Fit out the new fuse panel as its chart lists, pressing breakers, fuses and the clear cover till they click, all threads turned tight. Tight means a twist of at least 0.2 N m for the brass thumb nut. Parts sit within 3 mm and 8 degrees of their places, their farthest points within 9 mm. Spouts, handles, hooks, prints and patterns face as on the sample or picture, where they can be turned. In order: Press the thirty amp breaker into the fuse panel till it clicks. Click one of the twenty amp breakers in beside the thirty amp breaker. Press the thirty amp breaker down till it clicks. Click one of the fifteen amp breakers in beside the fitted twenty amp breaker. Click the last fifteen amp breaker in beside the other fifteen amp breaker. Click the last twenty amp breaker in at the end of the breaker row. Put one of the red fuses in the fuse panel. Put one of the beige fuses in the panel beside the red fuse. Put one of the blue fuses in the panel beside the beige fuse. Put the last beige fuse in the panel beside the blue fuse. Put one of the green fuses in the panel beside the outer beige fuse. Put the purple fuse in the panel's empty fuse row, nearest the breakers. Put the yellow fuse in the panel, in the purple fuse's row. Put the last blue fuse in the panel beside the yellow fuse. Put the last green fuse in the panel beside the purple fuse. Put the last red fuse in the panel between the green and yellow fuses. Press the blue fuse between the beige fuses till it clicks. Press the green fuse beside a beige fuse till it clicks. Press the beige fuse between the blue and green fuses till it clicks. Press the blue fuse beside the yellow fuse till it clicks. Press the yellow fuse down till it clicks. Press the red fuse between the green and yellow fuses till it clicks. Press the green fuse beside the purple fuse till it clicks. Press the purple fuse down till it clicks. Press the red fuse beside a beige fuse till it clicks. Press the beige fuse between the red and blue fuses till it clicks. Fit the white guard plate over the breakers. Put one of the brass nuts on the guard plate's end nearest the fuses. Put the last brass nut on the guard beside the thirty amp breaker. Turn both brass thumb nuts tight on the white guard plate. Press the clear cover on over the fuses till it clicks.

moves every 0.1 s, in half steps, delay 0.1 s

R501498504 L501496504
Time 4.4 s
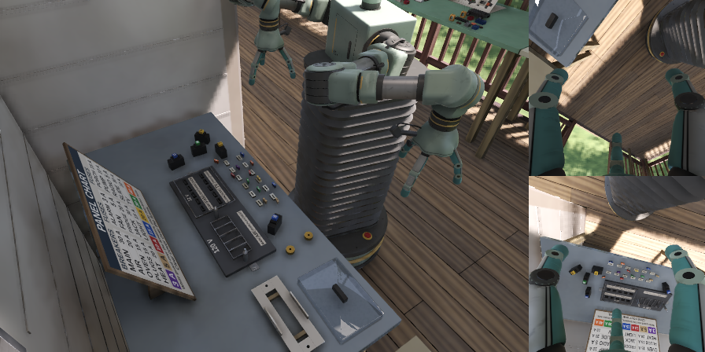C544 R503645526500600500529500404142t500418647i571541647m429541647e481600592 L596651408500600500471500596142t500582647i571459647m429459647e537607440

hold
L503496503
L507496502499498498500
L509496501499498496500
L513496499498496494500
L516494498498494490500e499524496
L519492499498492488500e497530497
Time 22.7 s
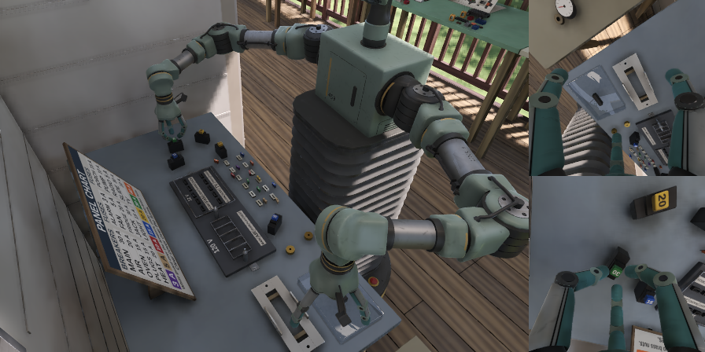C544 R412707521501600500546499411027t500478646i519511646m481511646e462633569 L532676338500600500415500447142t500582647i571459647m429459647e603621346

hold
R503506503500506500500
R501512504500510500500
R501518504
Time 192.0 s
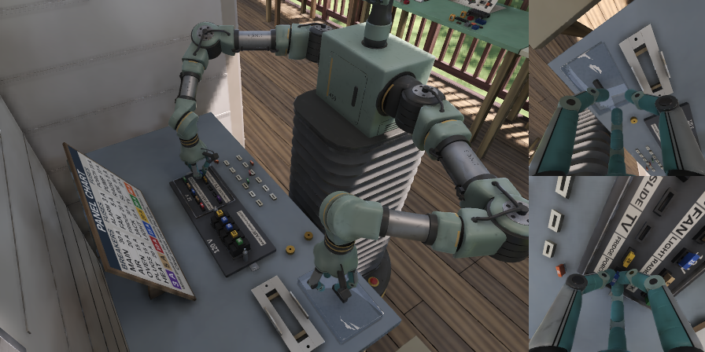C544 R442718479508600506415510447000t500490646i505504643m495504643e453620533 L537686355500600500415500447027t500522647i519489647m481489647e607625346

hold
hold
hold
hold
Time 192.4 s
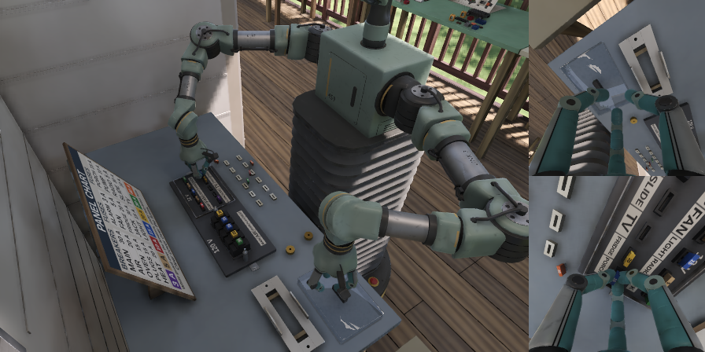C544 R442718479508599506416510447000t500490646i505505643m495505643e453620533 L537686354500600500415500447027t500522647i519489647m481489647e607625346

Rt500522486i479486482m521486482
Rt500510494i491493493m509493493
Rt500497499i505501501m495501501
Rt500492501i510504503m489505503
Rt500492501m490504503
Rt500493501i508503503m492503503
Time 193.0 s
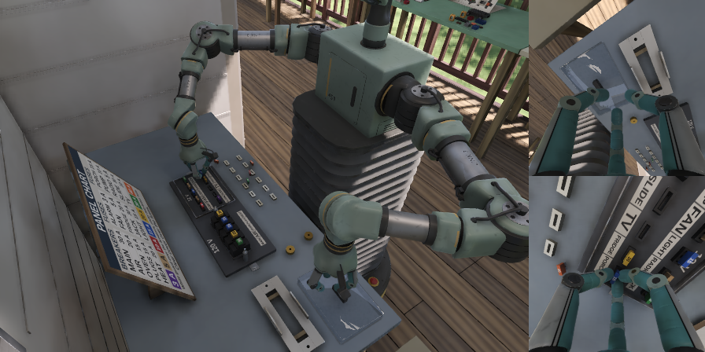C544 R441717479508600506416510447012t500484646i511507645m489507645e453620533 L537686355500600500415500447027t500522647i519489647m481489647e607625346

Rt500498500i504502501
hold
R501490502
R501478502t500501500
R511466500497502503500
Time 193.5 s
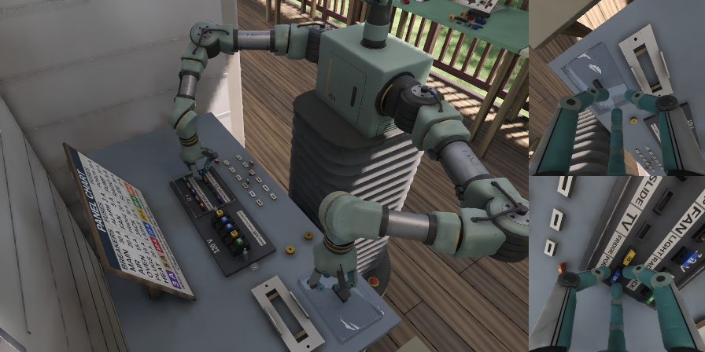C544 R441717479508600506416510447022t500481646i516509646m484509647e453619533 L537686355500600500415500447027t500522647i519489647m481489647e607625346

R532462499492506512500
R564466495489510515500e502484533
R601476489492518514500i499500500
R627486486495522508500
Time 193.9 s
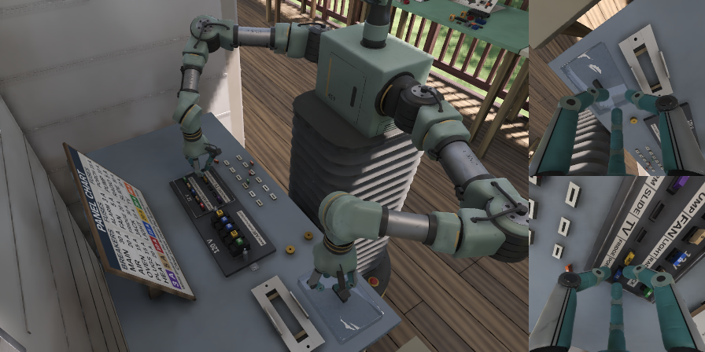C544 R445712479504600503414505449021t500481646i517509646m484509647e454615537 L537686355500600500415500447027t500522647i519489647m481489647e607625346

R641494483497526503500
R644498484498526501500
R641504483499526498500
R622514488499522498500
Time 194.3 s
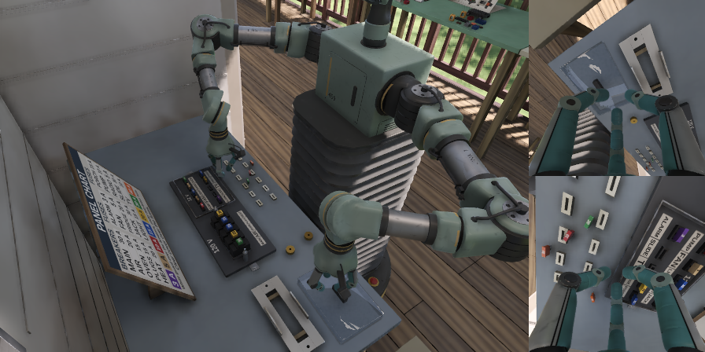C544 R466711476500600500408500461021t500481646i516509646m484509647e454616535 L537686355500600500415500447027t500522647i519489647m481489647e607625346

R591530491499516498500
R556532496500510500500
hold
R511510502
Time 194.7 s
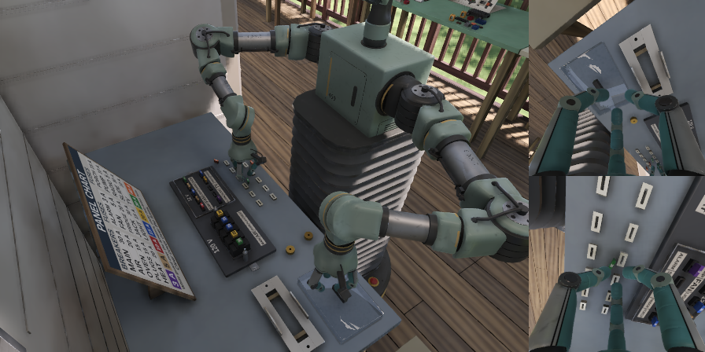C544 R482715474500600500405500470021t500481646i516509646m484509647e454621528 L537686354500600500415500447027t500522647i519489647m481489647e607625346

hold
hold
hold
R501508502
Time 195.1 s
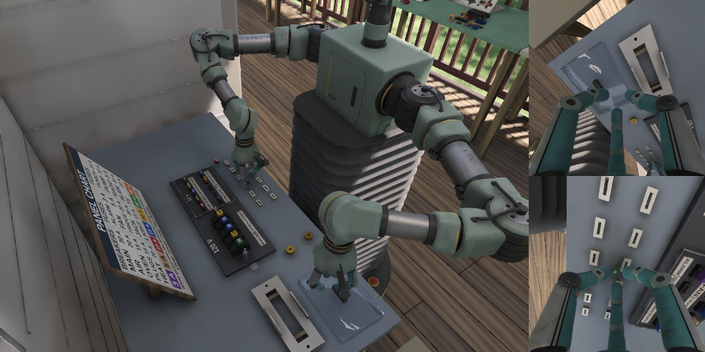C544 R483716474500600500404500471021t500481646i516509646m484509647e454622527 L537686355500600500415500447027t500522647i519489647m481489647e607625346

R501516502
R501522502
R501522502
R501516504
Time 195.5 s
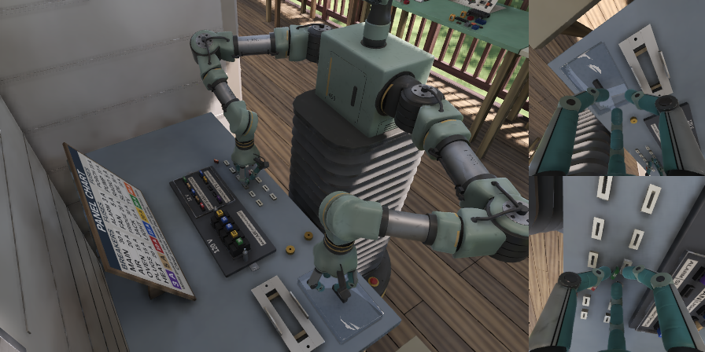C544 R483719474500600500404500471021t500481646i516509646m484509647e454625526 L537686355500600500415500447027t500522647i519489647m481489647e607625346

hold
hold
R501500502
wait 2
Rt500504500i497498500m505497499
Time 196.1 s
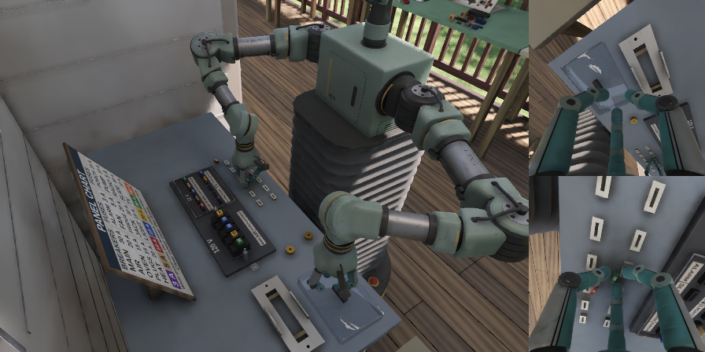C544 R483721474500600500404500471021t500481646i515509646m484509647e454626526 L537686355500600500415500447027t500522647i519489647m481489647e607625346

hold
Rt500504500i497498500
Rt500504500i496498500m504498500
Rt500504500m504498500
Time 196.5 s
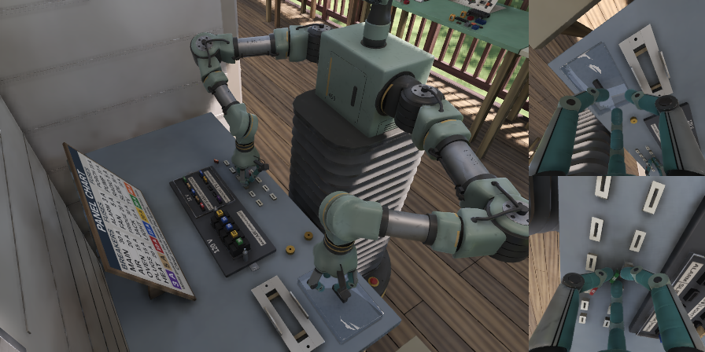C544 R483721474500600500404500471012t500486646i513507646m489506646e454626526 L537686355500600500415500447027t500522647i519489647m481489647e607625346

Rt500505500i496498500
Rt500501500i499500500m501500500
Rt500504497i495497497m504497497
Rt500507496i492494495m508494495
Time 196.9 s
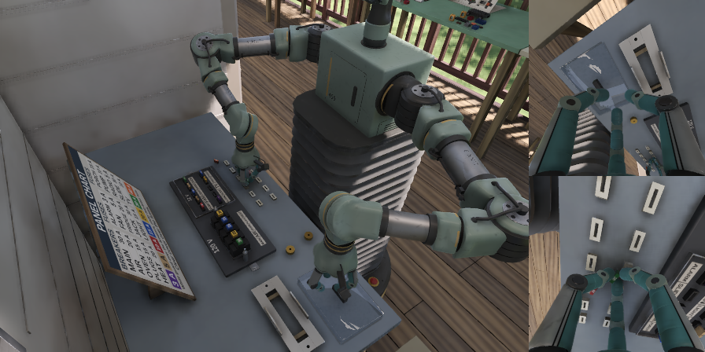C544 R484720473500600500404500471009t500487647i511507647m490506647e454626526 L537686355500600500415500447027t500522647i519489647m481489647e607625346

Rt500509495i490493493m510493493
Ri492494495m508494495
Rm506495496
Rt500509496i493495496
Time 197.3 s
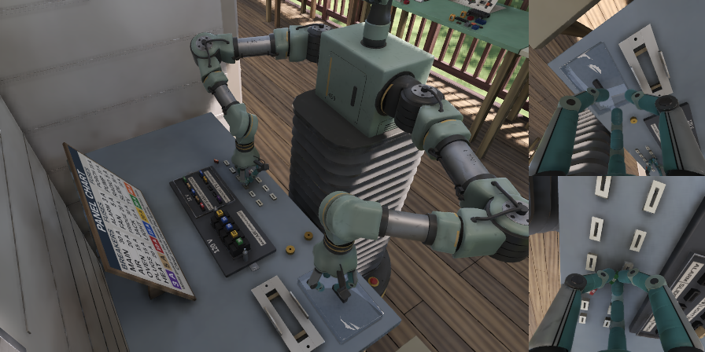C544 R483721474500600500404500471003t500488646i507505644m494505645e454626526 L537686355500600500415500447027t500522647i519489647m481489647e607625346

Rm505494497
R496484500500498500500
R490460495499496498500
R464444479500490496500
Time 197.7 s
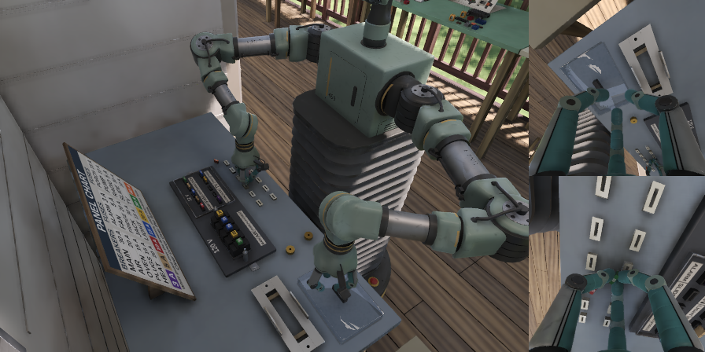C544 R483719473500600500405500470003t500489646i507506644m493505645e454624526 L537686355500600500415500447027t500522647i519489647m481489647e607625346

R428448457502480493500
R394462435503472490500
R375480424504468488500
R382496427505470490500i494494496m504493496
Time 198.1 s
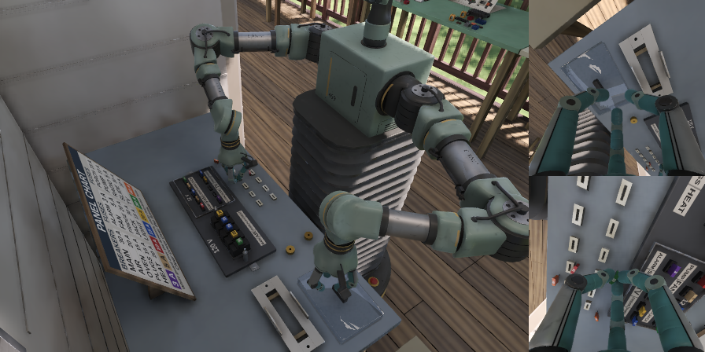C544 R472713466504600502408505460003t500489646i507506644m493505645e454619525 L537686355499600500415500447027t500522647i519489647m481489647e607625346

R404508440503474492500
R438512460502482495500
R467510480
hold
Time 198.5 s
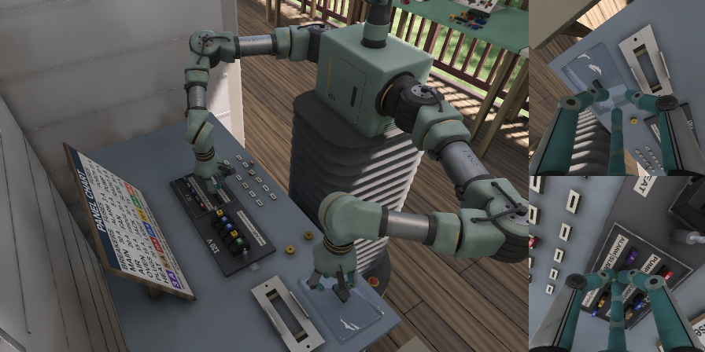C544 R456714456509599506415511448003t500488646i506505644m493504645e455620515 L537686354500600500415500447027t500522647i519489647m481489647e607625346

R496500501498498501500
hold
hold
R501500502t500511494i492492494m507491495
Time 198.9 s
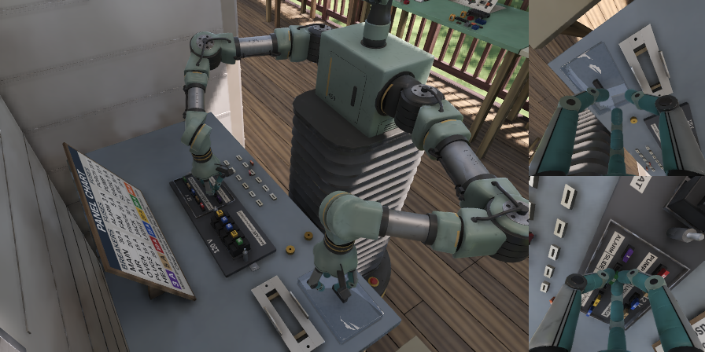C544 R456714456509599505415510448003t500488646i506505644m493504645e455621515 L537686355500600500415500447027t500522647i519489647m481489647e607625346

R500504500t500519489i482486486m516486488
R501510502t500525484i476483478m523482480
R501516502500498500500t500525483i476484478m523482479
R503522503i476484479m527485476
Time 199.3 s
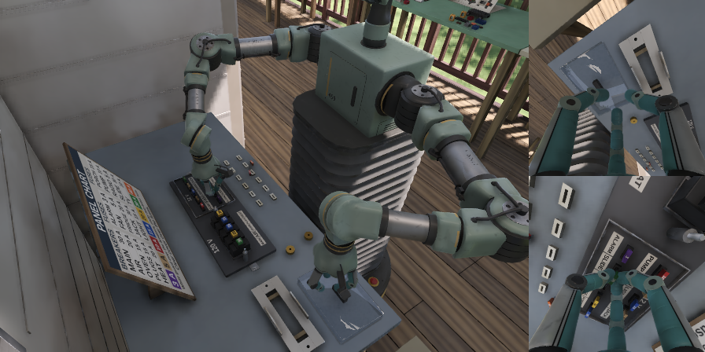C544 R456715456509599505415510448000t500489646i504505643m494503645e455621515 L537686355500600500415500447027t500522647i519489647m481489647e607625346

R503526503
R502528506
R502530506t500524485
R502528506
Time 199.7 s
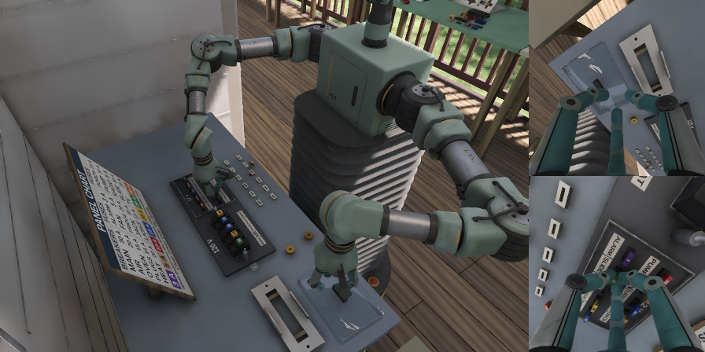C544 R456717456509600505416510447000t500490645i504505643m494504644e455623514 L537686355499600500415499447027t500522647i519489647m481489647e607625346

R502524506
R500510504m526484478
R499496503
R499492503m526485478
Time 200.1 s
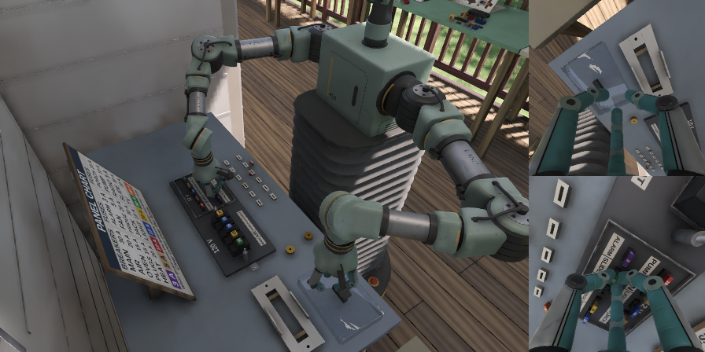C544 R456718456509600505416510447000t500489645i504504643m494503643e455624514 L537686355499600500415500447027t500522647i519489647m481489647e607625346

hold
hold
hold
Rt500519489i482488485m521488484
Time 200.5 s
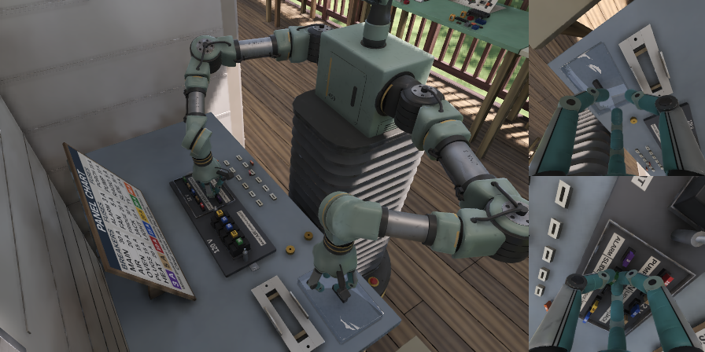C544 R456718456509599505416511447000t500490645i504505643m494504644e455623514 L537686354500600500415500447027t500522647i519489647m481489647e607625346

Rt500506497i493495496m508495496
Rt500499500i501500500m499500500
Rt500498500i502501500m499501500
Rt500498499i502501499m498501499
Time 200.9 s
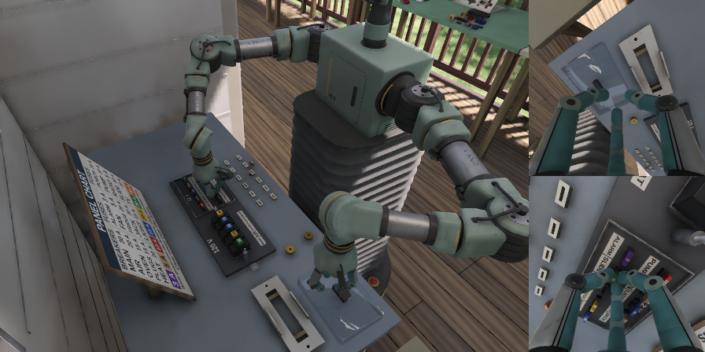C544 R456717456509599505416510447004t500487646i506506644m493504645e455623514 L537686355500600500415500447027t500522647i519489647m481489647e607625346

Rt500497499i503502499m497502499
hold
Ri502501500
R503496501i503501501m497502501
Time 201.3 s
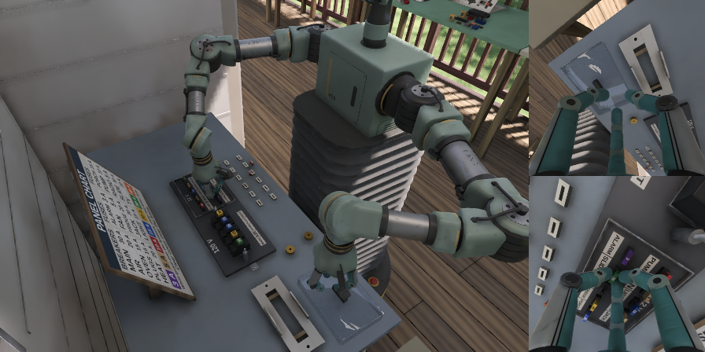C544 R455717456509599505416510447011t500484646i509507643m490506644e455623514 L537686355500600500415500447027t500522647i519489647m481489647e607625346

R503484501t500499501i505501503m496502502
R503472503498502501500i505501503m496502502
R515464516495504508500t500499501i505501502m496502502
R532464533491510516500t500499500
R558472557491518516500t500499500
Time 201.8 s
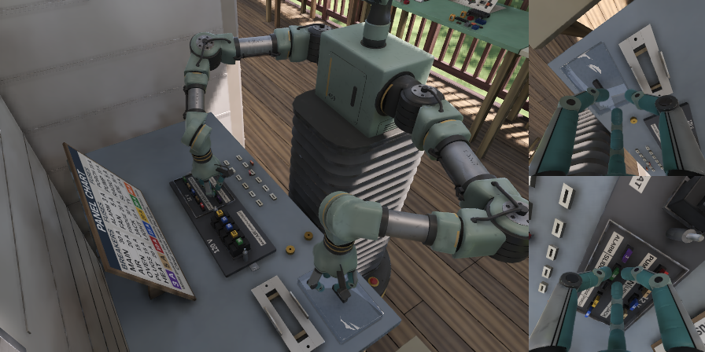C544 R456714456508600504415509448017t500483646i514508646m486508646e455620515 L537686354500600500415500447027t500522647i519489647m481489647e607625346

R581480578493526511500
R595490592498530505500
R600496599498532501500
R600502599500532500500
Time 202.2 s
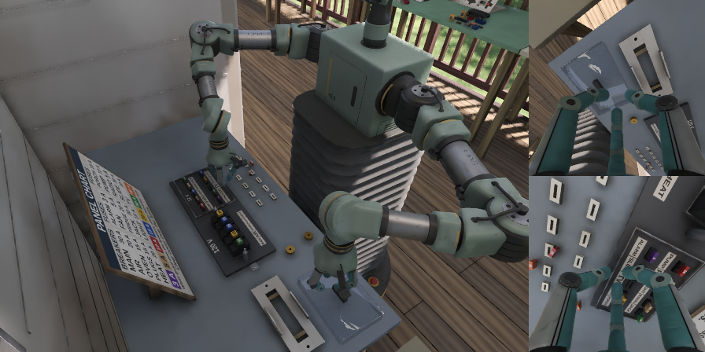C544 R466711467500600500409500458020t500482646i515509646m485509647e454616526 L537686355500600500415500447027t500522647i519489647m481489647e607625346

R595508592499530498500
R575522572499524498500
R551532549500516500500
R528528528500510500500
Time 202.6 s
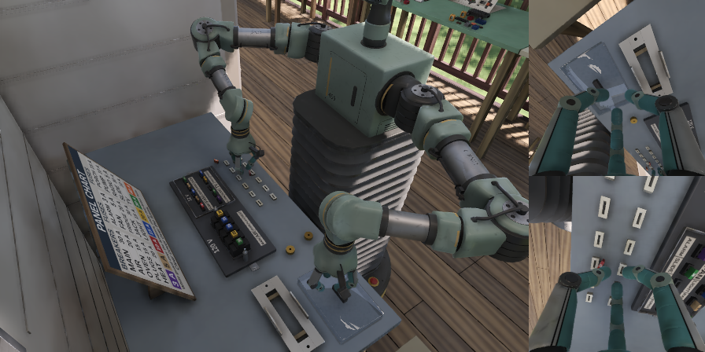C544 R481712481500600500404500473020t500482646i515509646m485509647e454618536 L537686355500600500415500447027t500522647i519489647m481489647e607625346

hold
hold
hold
hold
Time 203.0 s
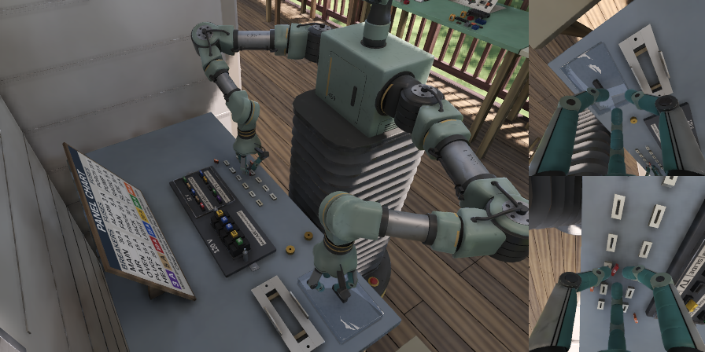C544 R484716484500600500403500477020t500482646i515509646m485509647e453622537 L537686355500600500415500447027t500522647i519489647m481489647e607625346

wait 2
R501508502
R501516502
R503524503500502500500
R503524503
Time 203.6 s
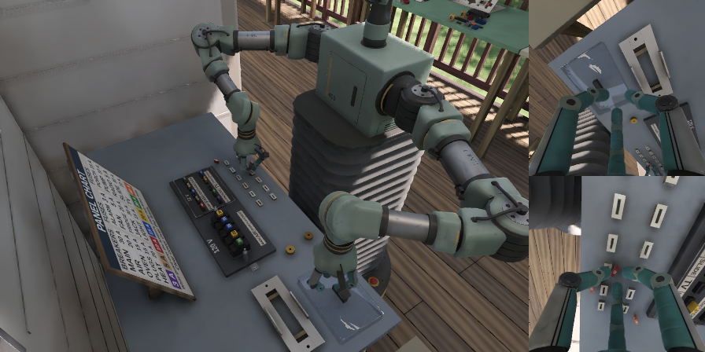C544 R484717484500600500403500477020t500482646i515509646m485509647e453623536 L537686355500600500415500447027t500522647i519489647m481489647e607625346

R501518502
R501508502
hold
hold
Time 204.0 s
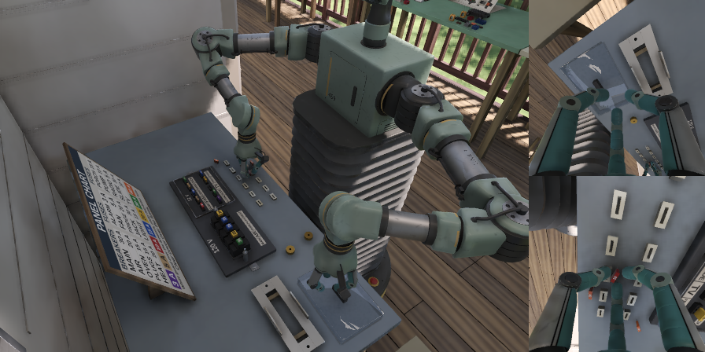C544 R485720484500600500402500478020t500482646i515509646m485509647e453625536 L537686355500600500415500447027t500522647i519489647m481489647e607625346

hold
Rt500505500i496498500m504497500
R501500502
Rt500505500m505497500
Rt500505500i496498500m505497500
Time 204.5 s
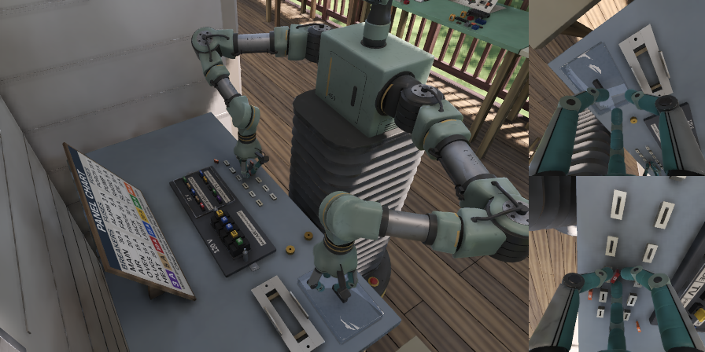C544 R485721484500600500402500478013t500486646i513507646m487507647e453625536 L537686355500600500415500447027t500522647i519489647m481489647e607625346

Rt500505500i496498500m505497500
Rt500501500i500499500m502499499
Rt500503498i496497498m505497497
Rt500507496i493495495m508495494
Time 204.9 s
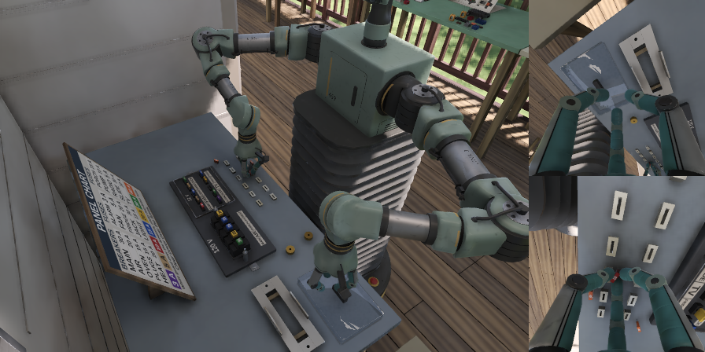C544 R485720484500600500402500478009t500487647i511507647m490506647e453625536 L537686355499600500415500447027t500522647i519489647m481489647e607625346

Rt500510495i490493494m509493494
Ri492494495m507494495
Ri494495496
Rm505494497
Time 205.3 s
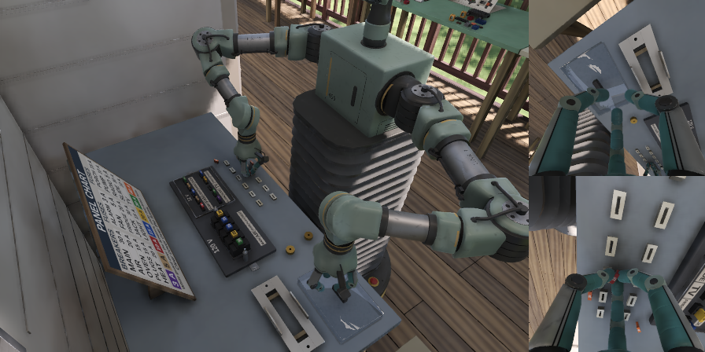C544 R485721484500600500402500478003t500488646i507505645m494505645e453625536 L537686355500600500415500447027t500522647i519489647m481489647e607625346

Ri495494497
hold
R499484503500504500500
R496460500500512500500m505493496
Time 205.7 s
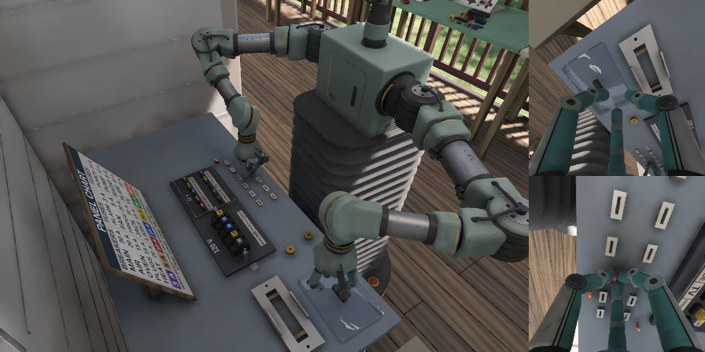C544 R485721484500600500402500478003t500488646i507505645m494505645e453625536 L537686355500600500415500447027t500522647i519489647m481489647e607625346

R487444494499536498500
R473446485501570497500
R462462478500602496500
R452480475500620496500t500510495i496494496m504493496
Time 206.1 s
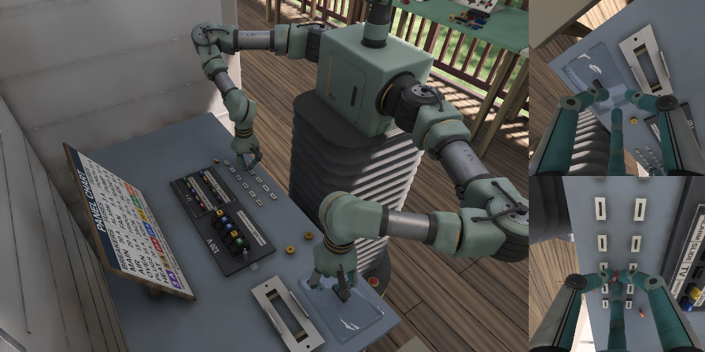C544 R482713482501600500400501502003t500488646i507505645m494504645e454622538 L537686355500600500415500447027t500522647i519489647m481489647e607625346

R451492474499628496500
R449496472497632497500
R449498472497632497500
R449498472497632497500i497494497m503493497
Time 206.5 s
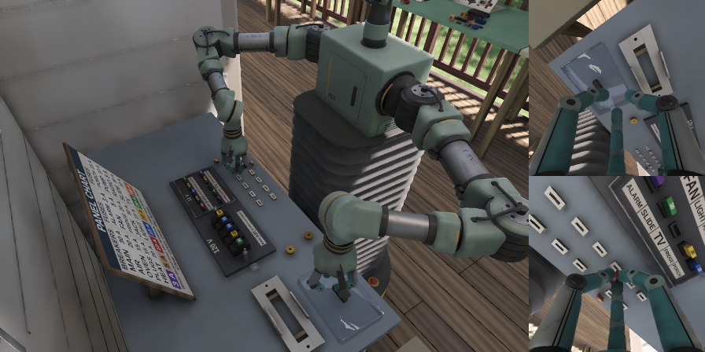C544 R474712478503600498425504566003t500488646i507505645m494504645e454626542 L537686355500600500415500447027t500522647i519489647m481489647e607625346

R449498472496632500500
R449498472496632500500
R449498472496632500500
R449498472496634501500
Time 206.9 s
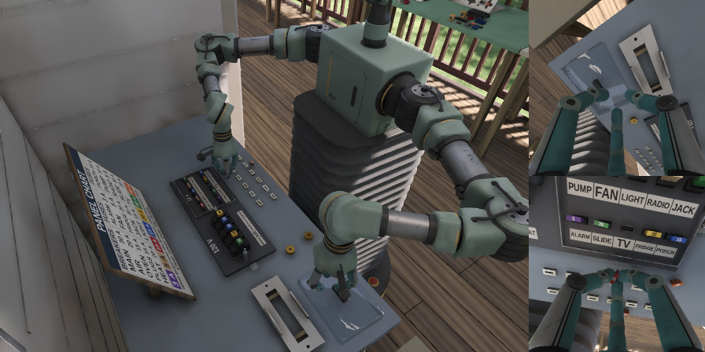C544 R465712473501600494489506599003t500488646i508505645m493504645e454632543 L537686355500600500415500447027t500522647i519489647m481489647e607625346

R451498472496634501500m502492498
R450498470495632504500
R455504472495620504500
R464512477497598503500i498494498m503493497
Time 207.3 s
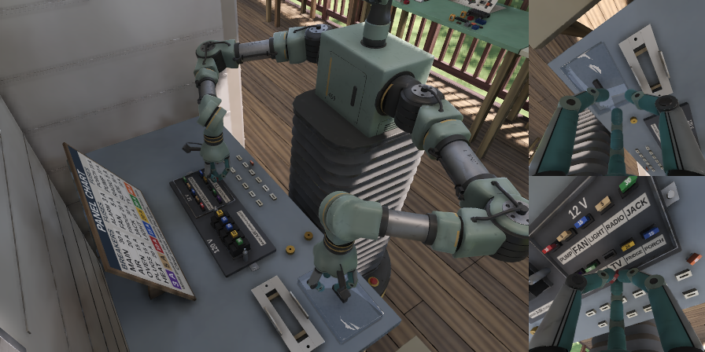C544 R457712468496600493558508581003t500488646i507505645m493504646e455638541 L537686355500600500415500447027t500522647i519489647m481489647e607625346

R475516486499570503500
hold
hold
hold
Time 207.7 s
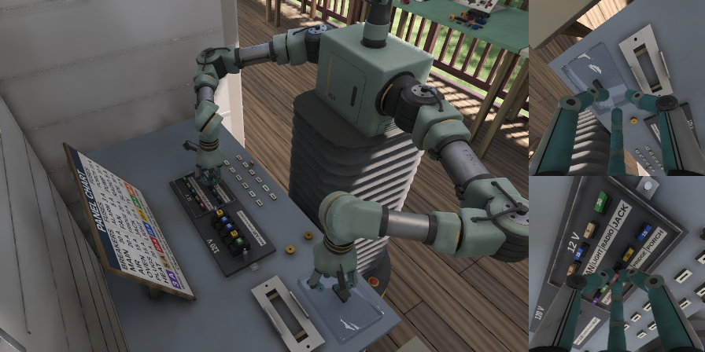C544 R453714465492600495584509554003t500488646i508505645m493504646e455642538 L537686355500600500415500447027t500522647i519489647m481489647e607625346

hold
hold
R501500504t500515491i495491496m506491495
R501504504t500522486i485485488m515485487
R501510504t500528480i478482480m523481479
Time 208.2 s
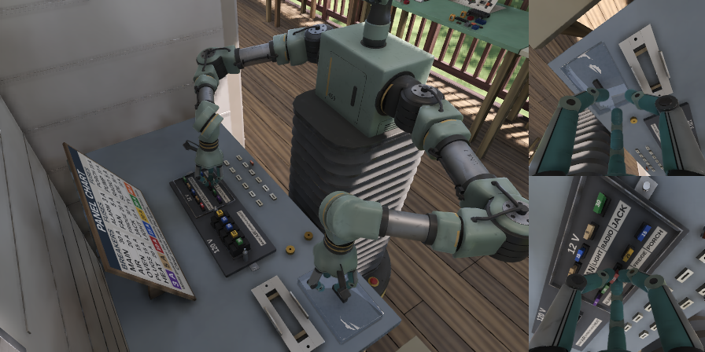C544 R453714465492600495584509553003t500488646i508504645m493504646e456643537 L537686355500600500415500447027t500522647i519489647m481489647e607625346

R501518504
R501524504i480482481
R503528503t500526482m521481480
R502530506
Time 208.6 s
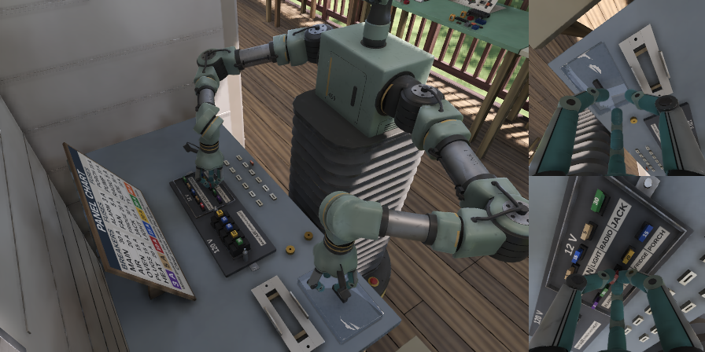C544 R453717465492600495584509553000t500489645i506504644m495504645e456644537 L537686355500600500415500447027t500522647i519489647m481489647e607625346

R503532507
R503530507t500524485i476486479m526484477
R502524506
R500510506
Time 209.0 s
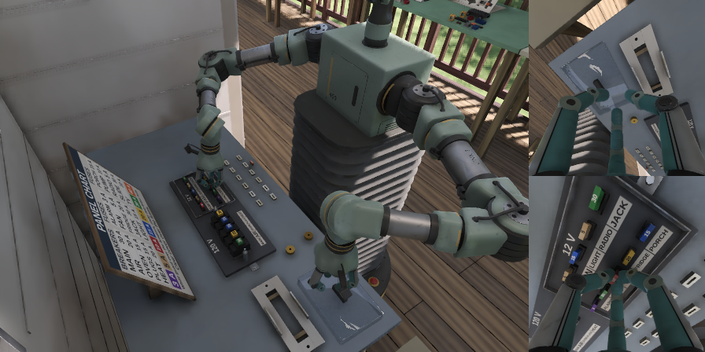C544 R453718465491599494584511553000t500489645i506503643m495503644e456645537 L537686355499600500415499447027t500522647i519489647m481489647e607625346

R500498504
R500494504
hold
Rm526484477
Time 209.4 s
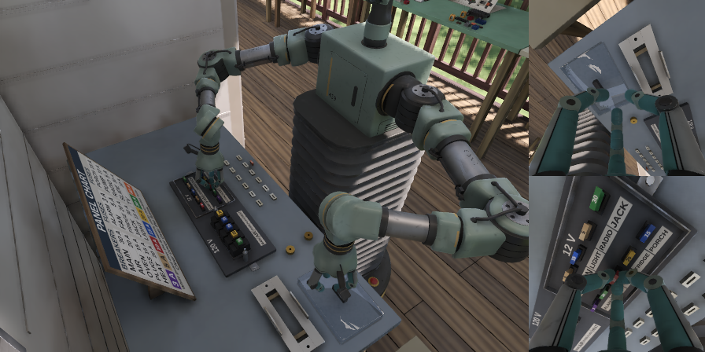C544 R453718465492600495584509553000t500489645i505504643m495504644e456645537 L536686354500600500415500447027t500522647i519489647m481489647e607625346

hold
hold
hold
Rt500513493i487492491m514491490
Rt500501500i499500500m501500500
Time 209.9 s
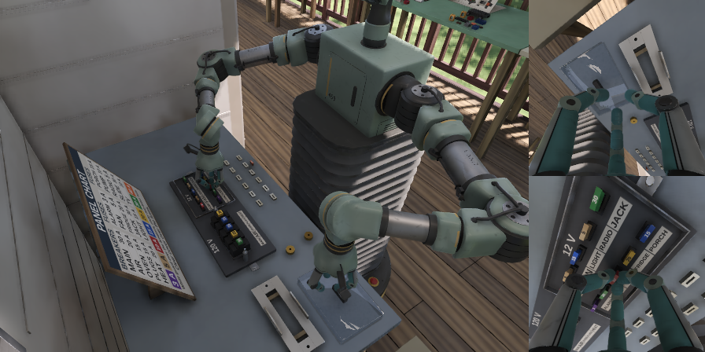C544 R453718465492600495584509553000t500489645i505504643m495504644e456645537 L537686354500600500415500447027t500522647i519489647m481489647e607625346

Rt500499500i501501500m499501500
Rt500498500i502501500m498501500
Rt500497499i503501499m498501499
hold
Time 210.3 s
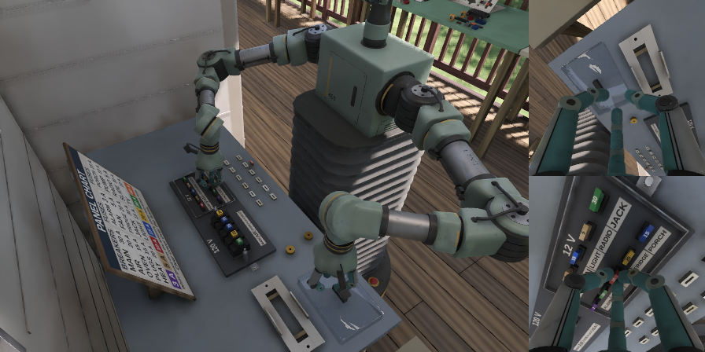C544 R453717465492600495584509553006t500486646i507506644m493506645e456644537 L537686355500600500415500447027t500522647i519489647m481489647e607625346

hold
Rt500501500m499500500
R501490502t500501500i501500501m497501501
R501478504t500499501i503501502m495502502
R501466502502500495500i504502502
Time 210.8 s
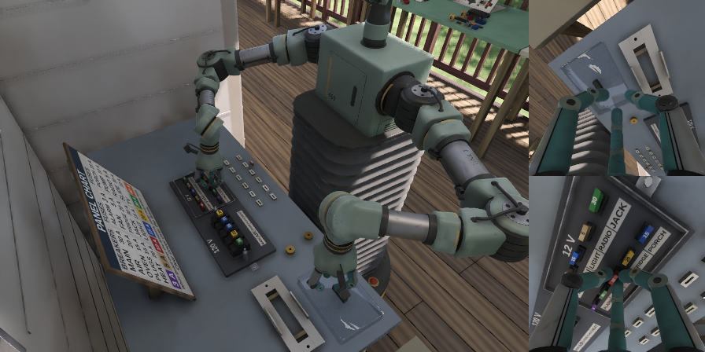C544 R453717465492600495584509553009t500485646i509506643m491506645e456644537 L537686355500600500415500447027t500522647i519489647m481489647e607625346

R499460503508500486500
R498466501511500483500t500499500i503501501m498501500
R501476502t500499500i502501501m498501500
hold
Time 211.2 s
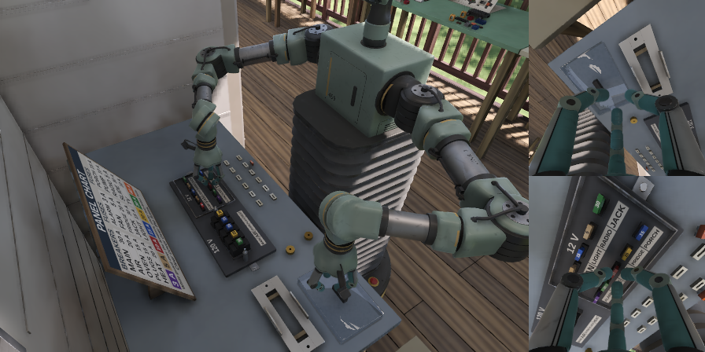C544 R453712465497600498585503553016t500484646i513508645m487508646e455641536 L537686355500600500415500447027t500522647i519489647m481489647e607625346

Ri501500501
Ri501500501
hold
R501498502
hold
R484498491t500504501i495497500m503498501
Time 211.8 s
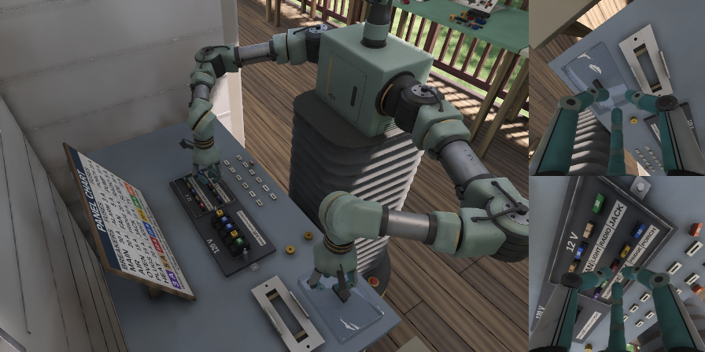C544 R453711465500600500585500553018t500483646i515509647m485509646e455640535 L537686355500600500415500447027t500522647i519489647m481489647e607625346

R458500475
R432500457t500505500i495497500m504497500
R418502448t500506499i495497499m505497499
R427500455t500506500i495497500m505497500
